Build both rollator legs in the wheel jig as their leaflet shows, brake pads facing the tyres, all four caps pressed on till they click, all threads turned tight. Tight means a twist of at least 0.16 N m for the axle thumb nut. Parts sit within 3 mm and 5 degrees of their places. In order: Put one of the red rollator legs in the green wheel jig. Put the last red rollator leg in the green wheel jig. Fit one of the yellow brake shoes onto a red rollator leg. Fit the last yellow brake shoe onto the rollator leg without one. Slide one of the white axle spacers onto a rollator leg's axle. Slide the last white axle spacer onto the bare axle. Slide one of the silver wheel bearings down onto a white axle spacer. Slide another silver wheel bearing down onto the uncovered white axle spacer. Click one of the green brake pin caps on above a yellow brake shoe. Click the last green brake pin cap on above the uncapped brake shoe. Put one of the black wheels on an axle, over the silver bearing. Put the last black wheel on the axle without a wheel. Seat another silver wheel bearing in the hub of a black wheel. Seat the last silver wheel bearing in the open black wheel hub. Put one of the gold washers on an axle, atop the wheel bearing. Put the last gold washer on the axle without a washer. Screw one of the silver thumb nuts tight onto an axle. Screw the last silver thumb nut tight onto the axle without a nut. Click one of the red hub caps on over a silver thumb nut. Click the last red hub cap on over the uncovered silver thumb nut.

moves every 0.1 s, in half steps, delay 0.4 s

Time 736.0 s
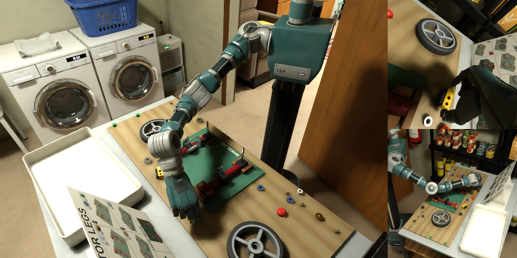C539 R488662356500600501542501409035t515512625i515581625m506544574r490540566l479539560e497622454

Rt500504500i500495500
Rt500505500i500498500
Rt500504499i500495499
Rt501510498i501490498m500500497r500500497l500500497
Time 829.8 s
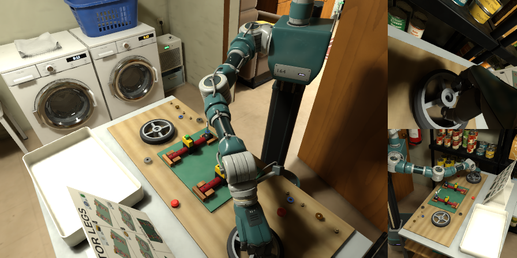C539 R532661329500600500527500404029t515516625i515578625m506544575r490540566l479539559e514606433

Rt500501500i500499500
Rt500509498i500492498m500500499r500500499l500500499
Rt501517496i502483496m500500497r500500497l500500497
Rt502523493i503477493
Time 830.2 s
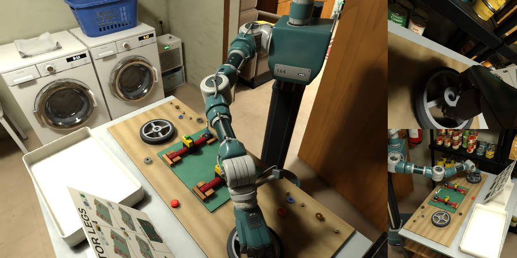C539 R532664329500600500527500404022t515520625i515572626m506544574r490540566l479539559e515606433

Rt502522494m500500497r500500497
Rt502523494i503477493m500500497r500500497l501501498
Rm500500497r500500497l501501498
Rm500500497r500500497l501501498
Rm500500497r500500497l500500498
hold
Rm500500497r500501497l500500498
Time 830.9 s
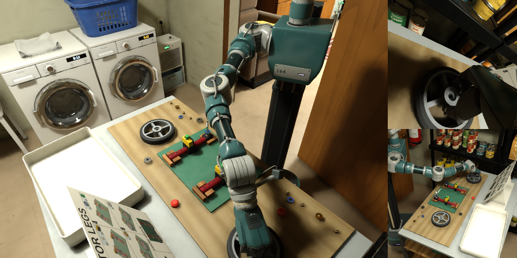C539 R532664329500600500527500404019t515523624i516570625m506544571r490540562l479540556e514606433

R503498503
Rm500500497l500501498
hold
R503498503m500501498r499501499
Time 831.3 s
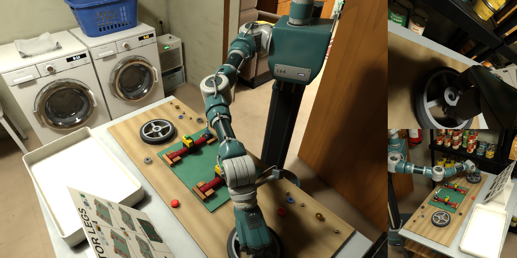C539 R532664329500600500527500404019t515523624i516570625m506544567r490540559l479540553e514606433

hold
R503496503
R503484503r500502499
R503466503
R503444510500504500500
R504428520500506500500
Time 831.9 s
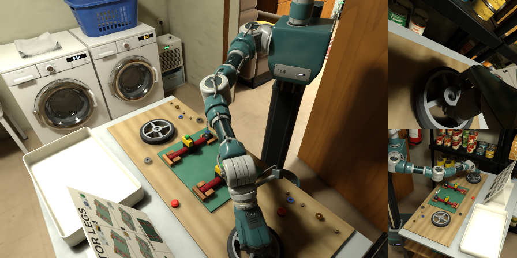C539 R532664329500600500527500404020t515523624i516570625m506544563r490542556l478541551e514606433

R504420543500510500500
R505422563500512500500
R506432579500514500500e432460553
R507444590502516499500e436466560
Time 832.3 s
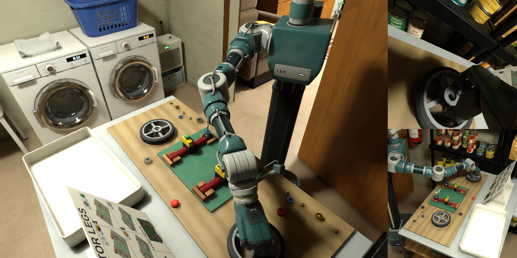C539 R532658330500600501526501403020t515523624i516570625m506545563r490543556l478541551e512603434

R506456596502518499500e441474563
R508464600502518499500e449480560
R508472602502518499500e454482559
R509476604502518499500e457484562
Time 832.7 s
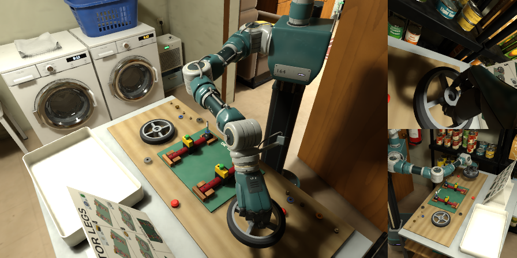C539 R532643342499600500517500402020t515523624i516570625m506545563r490543556l478541551e498595443

R507484606502518499500e460488563
R507484604502518499500
R507492604502516499500
R508496602502512499500
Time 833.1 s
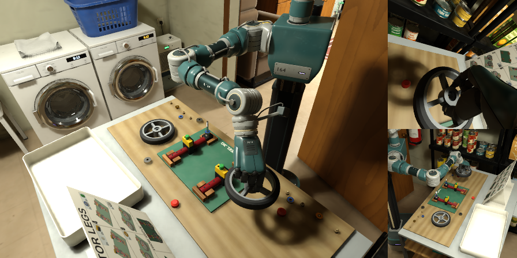C539 R533634362500600500504500400020t515523624i516570625m506545563r490543556l478541551e486590457

R507502591502510499500
R507506577502508499500
R506516550
R504520528
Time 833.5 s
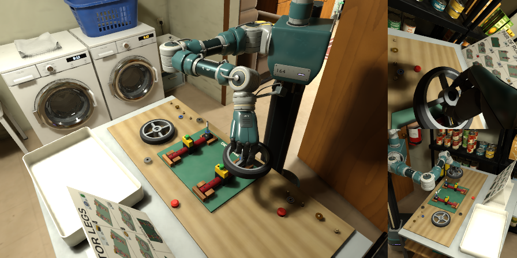C539 R533632385500600499491499400020t515523624i516570625m506545563r490543556l478541551e479588470

R503514512
R504504505
hold
hold
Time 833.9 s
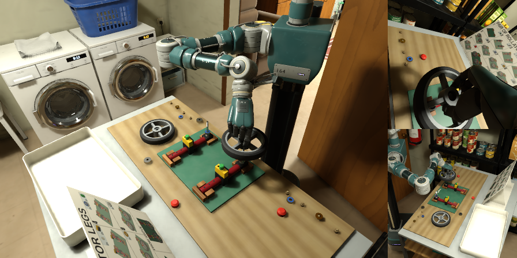C539 R534633401500600499485499401020t515523624i516570625m506545563r490543556l478541551e475589480

hold
R502500499t503523493i502477493
R502502499501500502500e500494500
R502504499
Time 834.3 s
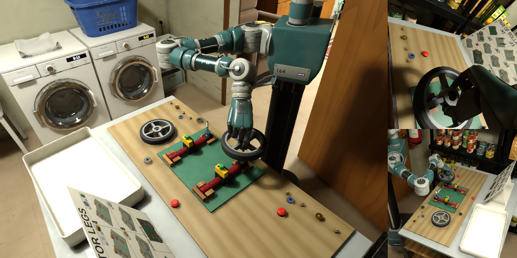C539 R534635402500600500485500401020t515523624i516570625m506545563r490543556l478541551e474590481

R502506499
R502510501
R502510501
R502508501
R502508501
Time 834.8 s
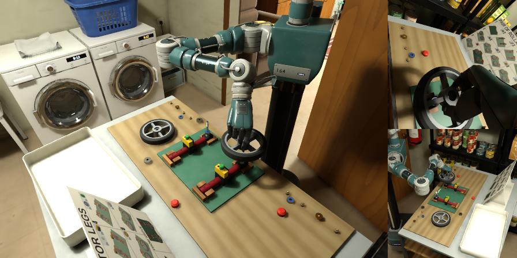C539 R534636402500600500485500401020t516523624i515570625m506545563r490543556l478541551e475590481

R502510501
R502510501
R502510501t500523494
R504508501
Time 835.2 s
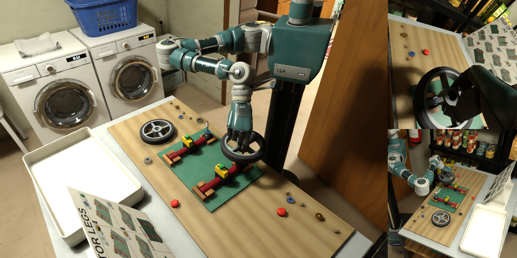C539 R534638402500600500485500401020t517523624i515570625m506545563r490543556l478541551e475591481

R504508501
R502508501
R502510501
R502510501
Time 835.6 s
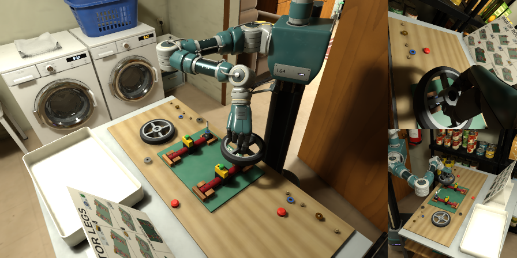C539 R534641402500600500485500401020t517523624i515570625m506545563r490543556l478541551e475593481

R502510501
R502510501
R502508501
R502508499
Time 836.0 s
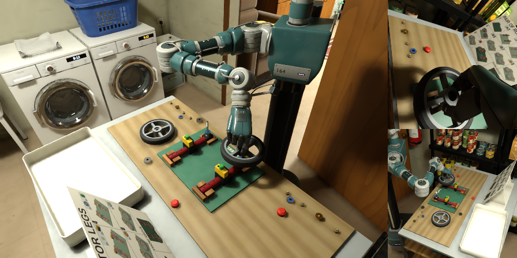C539 R534643402500600500485500401020t515523624i515570625m506545563r490543556l478541551e475594481

R502510499
R502510501
R502508501
R502508501
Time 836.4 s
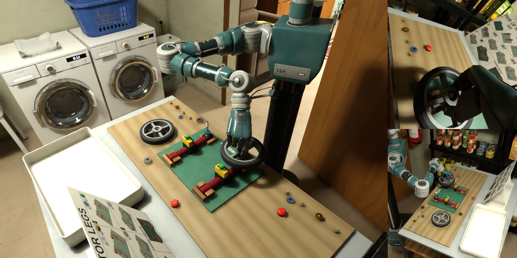C539 R534645402500600500485500401020t515523624i515570625m506545563r490543556l478541551e475595482

R502510501
R504510501
R502510501
R502508501
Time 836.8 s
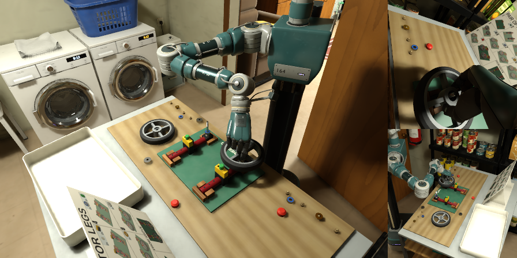C539 R534648402500600501485500401020t515523624i515570625m506545563r490543556l478541551e475596482

R502510501
R502510499
hold
hold
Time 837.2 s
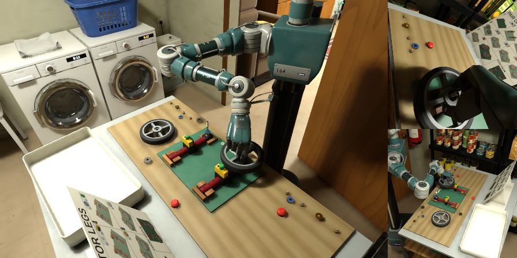C539 R534650402500600500485500401020t515523624i515570625m506545563r490543556l478541551e475598482

Rt501518496i503482496
R502500501t500506499i501494499
R502498501t500499500i500501500
R502494501t500499500i499501500
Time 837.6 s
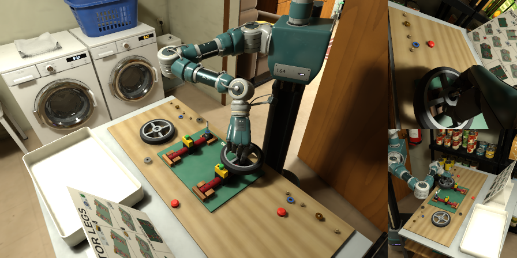C539 R534652402500600500485500401020t515523624i515570625m506545563r490543556l478541551e475599482

R502482501t500498500i500502500e498482501
R502466501t500498500i500502500
R504444501t500494500i500505500m500500502r500499501l500499501
R497430505500504500500t500490500i500510500m500499506r500499502l501498503
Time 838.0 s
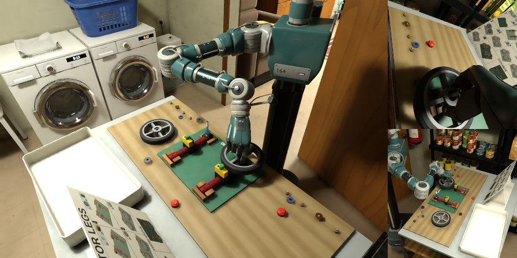C539 R534652402500600501485500401022t515521625i515572625m506545563r490543556l478541551e475599482

R467444524500516500500t500492500i500508500r500498506l500498505
R435468548500528500500m500500506r500499504
R416486561500538500500m500500506r500497504l500500502
R412494564500546500500r500499505l501500502e490488588
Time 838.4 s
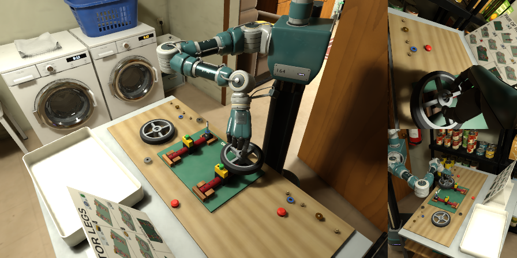C539 R534643402500600500485500401028t515517625i515576625m506545564r490543556l478541552e475594482

R413500560502552499500
R415500559502556501500m500500502
R415502559501560502500m500500501l500500502
R414504562501562502500r500500501
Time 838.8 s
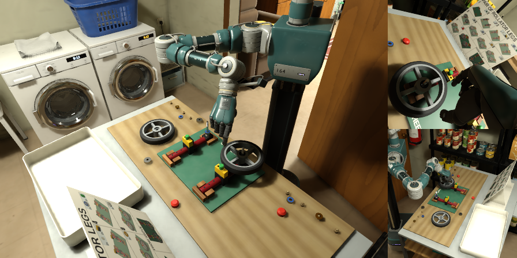C539 R519637412500600500463500407037t515511625i515582625m506544572r490540562l478539556e472591494

R412508562501564502500l500500502
R413510560501564502500
R413512560501564502500e508496543
R413516560502562499500
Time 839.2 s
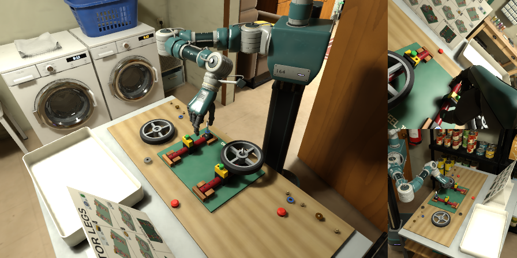C539 R503637423500600500432500426037t515511625i515582625m506544574r490540565l479539558e471590510

R413520560502560499500
R416524561501556502500
R419530558501552502500
R424536555501546502500
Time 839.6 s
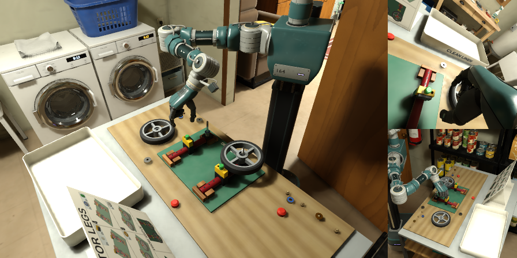C539 R481639438500600500404500470037t515511625i515582625m506544574r490540566l479539560e473590521

R436544545501536502500
R454548534501526502500
R474546520501514502500
R492538509
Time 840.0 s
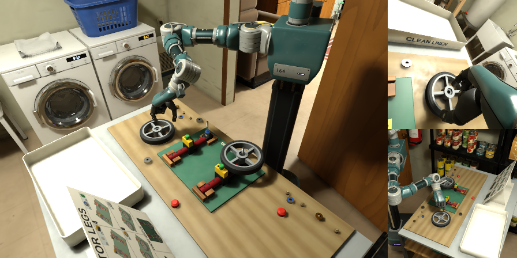C539 R465644449500600501400500506037t515511625i515582625m506544574r490540566l479539560e475591529

R501520502500502500500
hold
hold
R504498501
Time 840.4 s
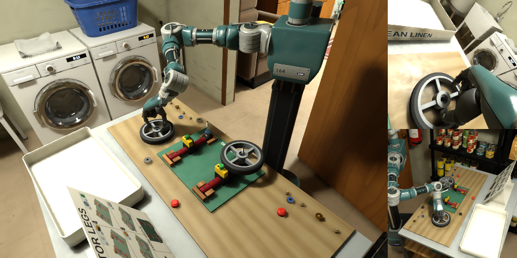C539 R453656457500600501404500526037t515511625i515582625m506544574r490540566l479539560e475592532

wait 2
R504510499500498500500t500505500i500495500
R504522499
R504526499501498502500i500495500
R504524499t500504500i500495500
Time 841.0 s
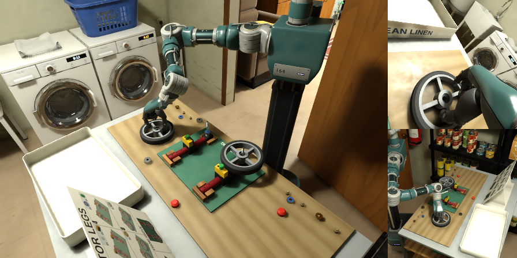C539 R453657457500600501404500527037t515511625i515582625m506544574r490540566l479539560e475592531

R504516499500498500500t500504500i500495500
R502508501i500495500
R502502501t500504500i500495500
Rt500505500i500495500
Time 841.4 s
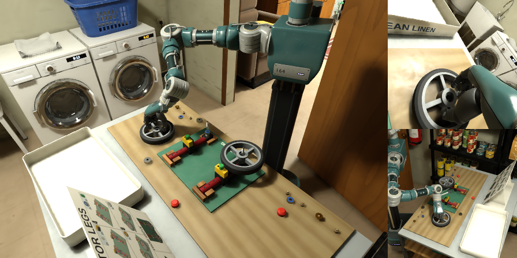C539 R454661456500600501403500526031t515515625i515578625m506544574r490540566l479539560e475593530

Ri500499500
Rt500501500
Rt500508498i501490498m500500499r500500499l500500499
Rt501516496i502481495m500500497r500500497l501500497
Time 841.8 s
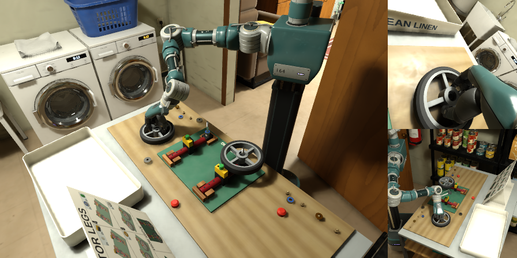C539 R454664456500600501403500525024t516519625i515573626m506544574r490540566l479539560e475594530

Rt501523494i503475493
Rm500500497r500500497
Rm500500497r500500497l501500497
Rt502523494m500500497r500500497
Rm500500497r500500497
Rm500500497r500500497l500500498
R502498499
Rm500500497r500501497l500501498
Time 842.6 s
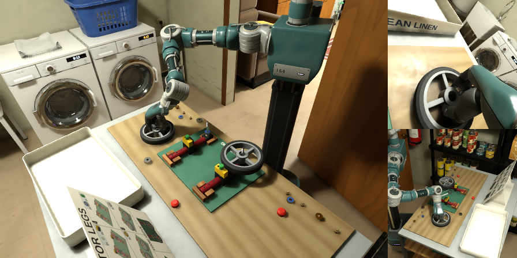C539 R454664456500600501403500525020t515522624i515569625m506544570r490540562l479539556e475594530

hold
R502498499
Rm500501498r499501499l500501499
hold
hold
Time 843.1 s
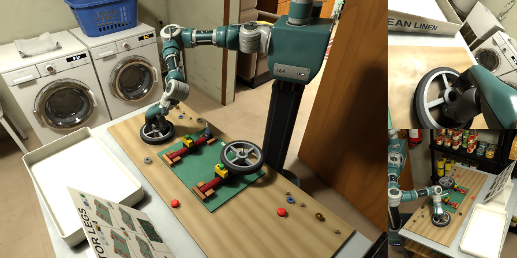C539 R454664456500600501403500525020t515522624i515569625m506544565r491540558l479540553e475594530

Rr500502499l500501499
hold
R502488501
R504472501
R506454500
R512438499500498500500
R525426493
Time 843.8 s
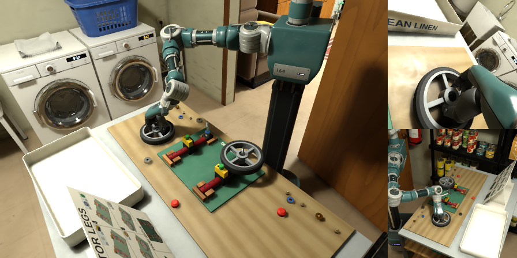C539 R454664456500600501403500525020t515522624i515569625m506545563r490543556l478542551e475594530

R540420489500496500500
R558426484e494486487
R573434479500496500500e490486474
R582446475500494500500e488490464
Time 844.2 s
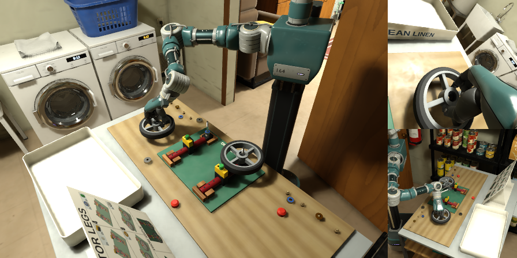C539 R455653456500600501403500524020t515522624i515569625m506545563r490543556l478542551e475592531

R588458473500494500500e486494452
R590468474500494500500e486488444
R588476473
R588484473499496498500e495446433
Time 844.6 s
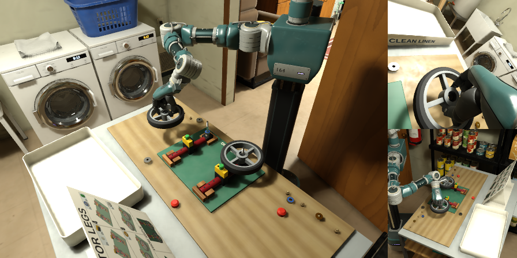C539 R468639452500600500402500521020t515522624i515569625m506545563r490543556l478542551e474590528

R592490474501496498500e499438421
R589492477502496499500e502446420
R581500477e507456421
R562508483500498500500e510460439
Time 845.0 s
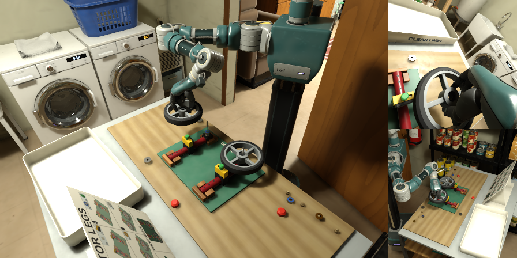C539 R486633446499600500402499518020t515522624i515569625m506545563r490543556l478542551e472587516

R538516489e509470460
R520518496e505482482
Re503492495
hold
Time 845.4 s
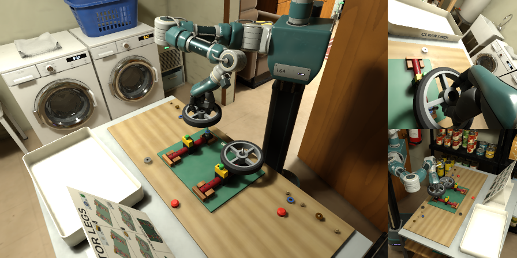C539 R501632442499600500401499515020t515522624i515569625m506545563r490543556l478542551e472575498

hold
hold
hold
R502500501e500496506
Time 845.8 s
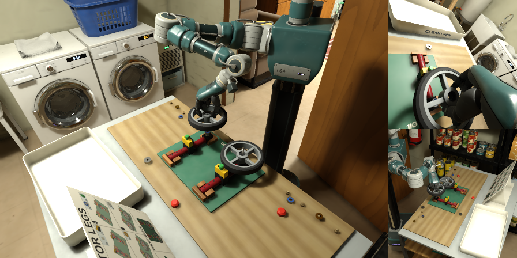C539 R506635440499600500401499515020t515522624i515569625m506545563r490543556l478542551e474570491

R503502503499500498500e502490508
R502506501e504486505
R502508501
R502508501
R504510501
R504510501
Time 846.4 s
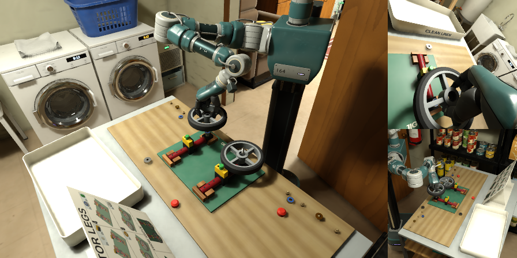C539 R506635440500600500401500515020t515522624i515569625m506545563r490543556l478542551e474569492

R502508499
R502508501
R502508501
R504508501
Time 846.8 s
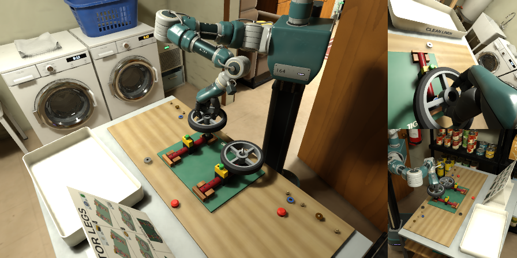C539 R506638441501600500401501515020t515522624i515569625m506545563r490543556l478542551e475569491

R504508501
R502510501
R502510499
R502508499
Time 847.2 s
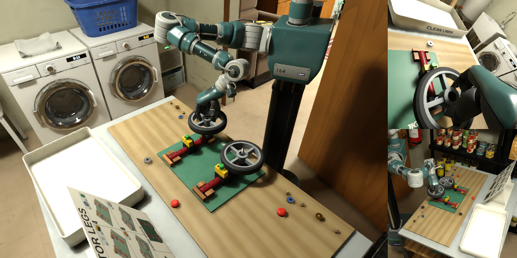C539 R506640441501600500401501515020t515522624i515569625m506545563r490543556l478542551e474570491

R504508501
R504508501
R504508501
R502508501
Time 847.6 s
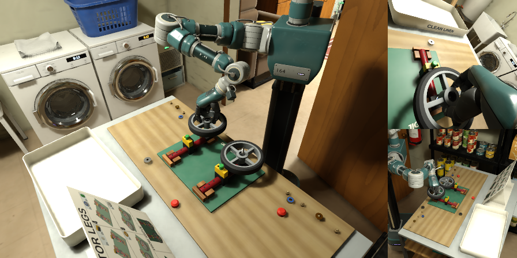C539 R506643441500600500401500515020t515522624i515569625m506545563r490543556l478542551e474571490

R502510501
R502510501
R502508501
R502508501
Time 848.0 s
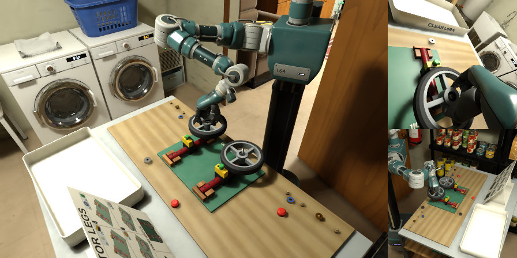C539 R506645440501600500401501515020t515522624i515569625m506545563r490543556l478542551e474572489

R504508499
R504508499
R502508501
R502510501e500500500
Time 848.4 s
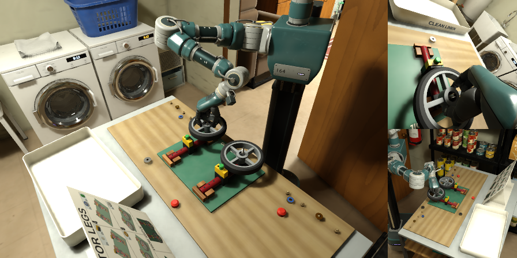C539 R506647441501600500401501515020t515522624i515569625m506545563r490543556l478542551e474574489

R502510501
R504508501
R502506501
hold
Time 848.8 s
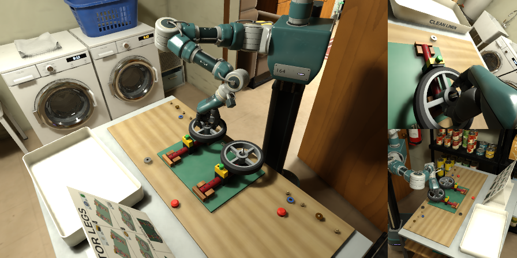C539 R506650440500600500401500514020t515522624i515569625m506545563r490543556l478542551e474575488

hold
Rt502519495i503482495
Rt501507499i501493499
R502498499t500499500i500501500
